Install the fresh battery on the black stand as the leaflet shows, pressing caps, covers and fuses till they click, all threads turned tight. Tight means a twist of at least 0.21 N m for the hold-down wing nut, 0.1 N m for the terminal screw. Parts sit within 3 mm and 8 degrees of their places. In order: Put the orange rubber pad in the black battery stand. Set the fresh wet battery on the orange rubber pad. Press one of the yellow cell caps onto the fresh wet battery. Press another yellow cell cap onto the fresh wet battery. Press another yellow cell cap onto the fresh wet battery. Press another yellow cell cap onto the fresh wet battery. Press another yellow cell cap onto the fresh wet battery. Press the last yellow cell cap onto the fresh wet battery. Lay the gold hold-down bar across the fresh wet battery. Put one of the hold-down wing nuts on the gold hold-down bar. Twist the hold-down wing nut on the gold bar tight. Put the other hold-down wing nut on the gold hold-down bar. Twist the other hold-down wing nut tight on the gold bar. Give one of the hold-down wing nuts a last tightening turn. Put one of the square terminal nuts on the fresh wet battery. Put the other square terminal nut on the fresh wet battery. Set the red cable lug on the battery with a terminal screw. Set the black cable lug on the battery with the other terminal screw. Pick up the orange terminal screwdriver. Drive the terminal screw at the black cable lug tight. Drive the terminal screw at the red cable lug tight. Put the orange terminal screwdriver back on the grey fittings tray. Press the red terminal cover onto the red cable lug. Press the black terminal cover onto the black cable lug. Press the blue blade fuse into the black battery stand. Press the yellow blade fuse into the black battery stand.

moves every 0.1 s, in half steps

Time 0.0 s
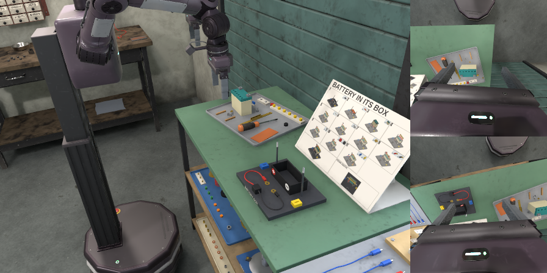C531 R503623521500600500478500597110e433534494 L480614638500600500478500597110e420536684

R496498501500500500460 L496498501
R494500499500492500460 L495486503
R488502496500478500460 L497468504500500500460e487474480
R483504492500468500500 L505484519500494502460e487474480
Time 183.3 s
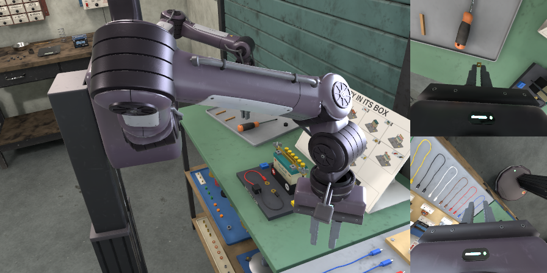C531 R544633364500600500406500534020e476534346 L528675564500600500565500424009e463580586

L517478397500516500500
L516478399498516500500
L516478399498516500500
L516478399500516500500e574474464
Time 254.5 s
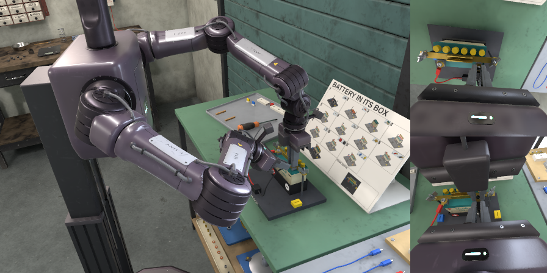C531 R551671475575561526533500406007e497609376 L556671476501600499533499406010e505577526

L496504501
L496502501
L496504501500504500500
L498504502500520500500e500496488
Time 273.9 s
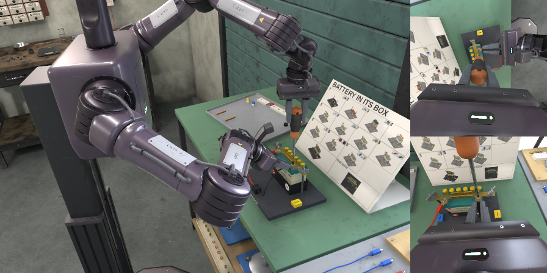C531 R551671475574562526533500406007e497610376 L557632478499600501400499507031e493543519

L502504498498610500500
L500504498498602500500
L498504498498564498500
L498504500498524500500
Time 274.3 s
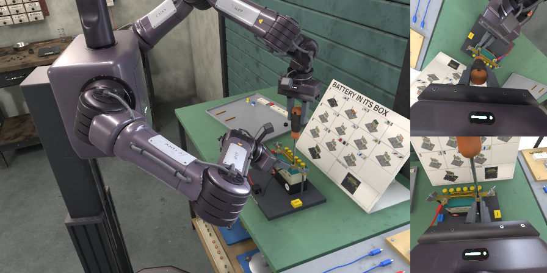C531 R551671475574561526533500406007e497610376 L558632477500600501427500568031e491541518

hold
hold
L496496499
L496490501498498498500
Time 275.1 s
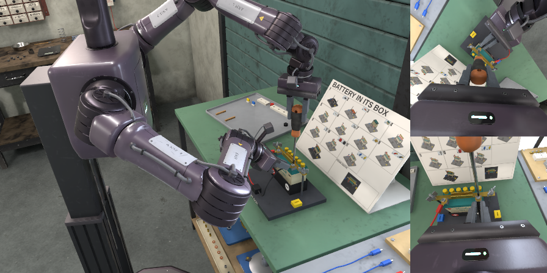C531 R551671475574562526533500406007e497610376 L557630477500600500410500544031e493543520

L492500503500398500500
L492500503500394500500
L492498503500394500500
L492498501500396500500e510518501
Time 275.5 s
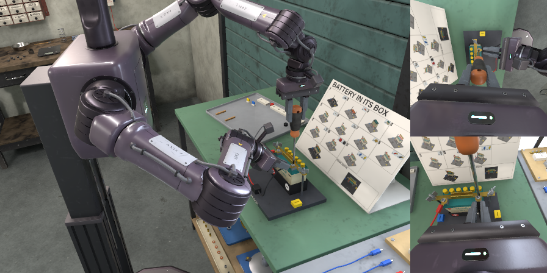C531 R551671475574562526533500406007e497610376 L556631478500600500405500468031e496548523

L492498499500396500500e503506496
L492498499500394500500e501504494
L494498499500394500500e503506494
L494500497500396500500e501504492
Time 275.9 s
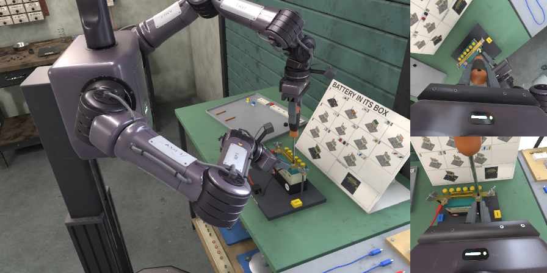C531 R551671475574562526533500406007e497610376 L555630477500600500457500410031e496548523

L496500497500396500500e501502490
L496498497500394500500e502504488
L496498497500394500500e504506488
L498498498500394500500e504506486
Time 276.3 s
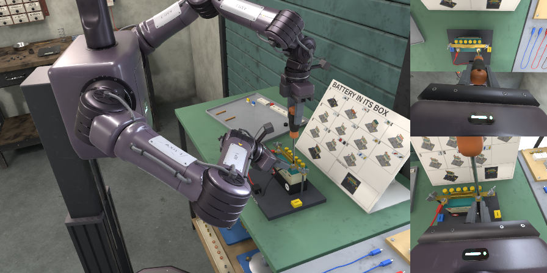C531 R551671475574562526533500406007e497610376 L555631476500600500535500406031e496548523

L500498498500394500500e502504488
L500498498500394500500e504508486
L500498500500396500500e504508486
L500500500500396500500e502506486
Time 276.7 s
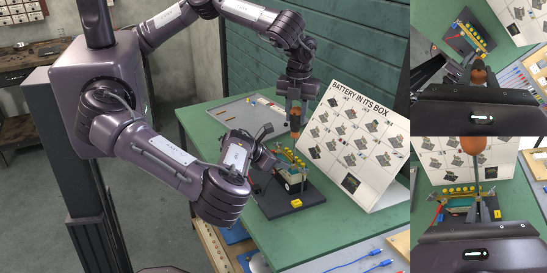C531 R551671475574562526533500406007e497610376 L556631475500600500591500459031e496549521

L502498500500394500500e500502486
L502498502500394500500e502504488
L501498504500394500500e503508490
L499500504500398500500e503508490
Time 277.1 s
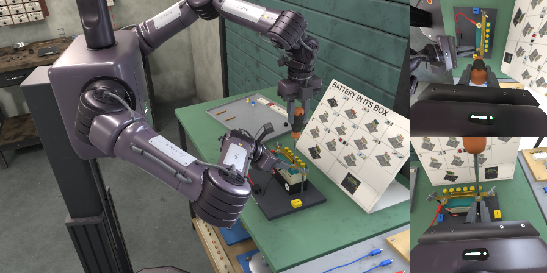C531 R551671475574562526533500406007e497610376 L557630475500600500593500537031e496549520

L499500504500424500500
L499498504500452500500
L497500504500476500500
L495504503
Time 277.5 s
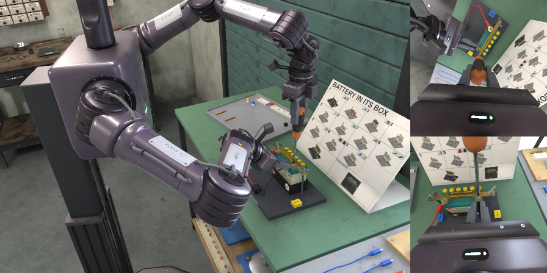C531 R551671475574562526533500406007e497610376 L558631475500600500570500571031e497550520

L495508503
L496510501500508500500
L494506501500542500500
L492504499500582498500
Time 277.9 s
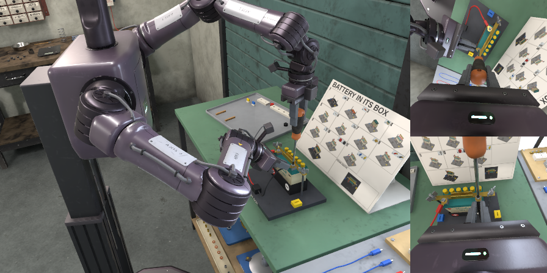C531 R551671475574562526533500406007e497610376 L557632475500600500578500562031e497550520

L492504499500600500500
L494504501500604500500
L493504503500604500500
L493504503500604500500
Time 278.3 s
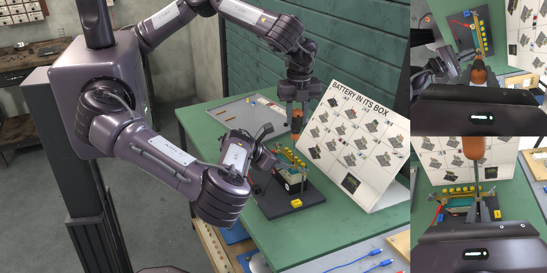C531 R551671475574561526533500406007e497610376 L556632475500600500600500491031e494546519

L493504503500604500500
L493504505500604498500e498496500
L493504505500606498500e503502505
L495504507500606500500
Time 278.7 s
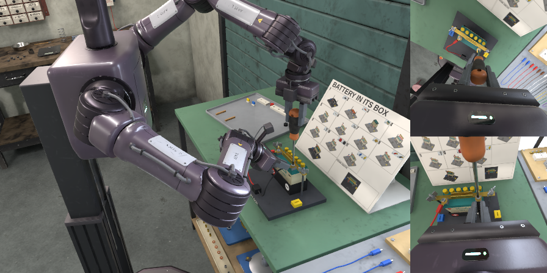C531 R551671475574561526533500406007e497610376 L555632475500600500565501424031e493543519

L497504508498604500500e502502502
L497504508498604498500e505508505
L497504506500604498500e504506503
L499504506500604498500e504506501
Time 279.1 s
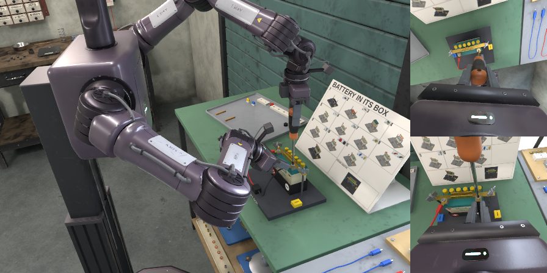C531 R551671475574562526533500406007e497610376 L555632476499600500493500400031e493543520

L501504506498604500500e504506501
L501504506498604500500e504508503
L501504504498604498500e504506501
L501504504498604498500e504506499
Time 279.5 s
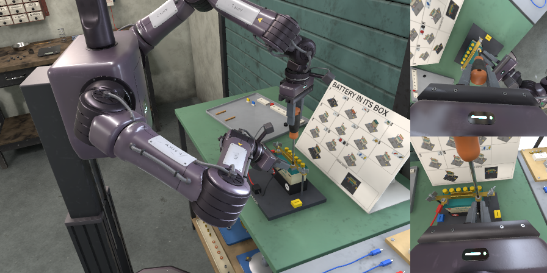C531 R551671475574562526533500406007e497610376 L556632477499600500432500427031e493543520

L502506502498604498500e506508499
L502506502498604500500e508510499
L504506501498604500500e508512497
L502506500498604500500e507512497
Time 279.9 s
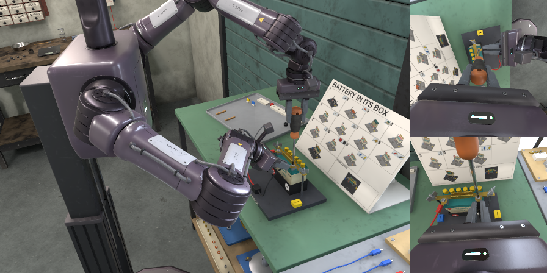C531 R551671475574562526533500406007e497610376 L557632478500600501400500495031e493543520

L502506498498604500500e503508494
L502506498498604500500
L500506498498606498500
L499506496498598498500
